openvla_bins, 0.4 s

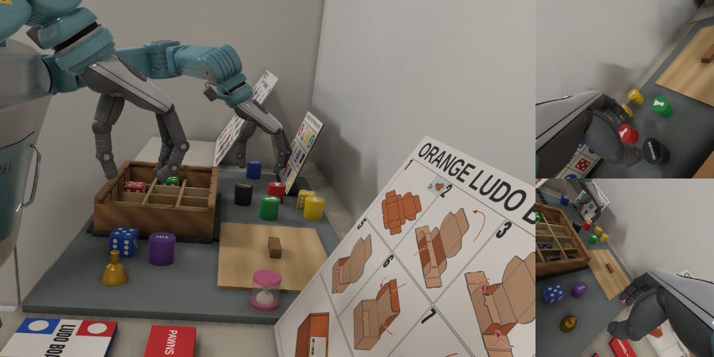R -162 -13 604, -10 96 26, 91 -2 42, 44, tips 15 18 124, 21 76 126, 5 77 126. L -16 -29 1041, -11 96 26, -99 -13 6, 58, tips 15 -10 124, 22 -83 126, 4 -83 125. Base. Camera 347, 10 -96 -26

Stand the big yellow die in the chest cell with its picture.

128 128 128 128 128 128 117 128 128 128 128 128 128 128 128 128 196 136 136 127 142 132 154 128 128 128 128 128 128 128 128 128 128 128 128
